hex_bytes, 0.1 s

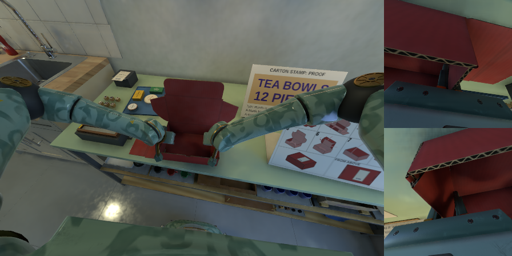R 106 500 314, 7 88 46, -99 1 13, 26. L -123 522 343, 6 89 45, -99 -1 15, 3. Base. Head 6 52. Camera 540, 0 78 62, 100 0 0

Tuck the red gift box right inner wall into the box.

7F97E48147FF7E8802DD1800800800800800800FFF800800800800800
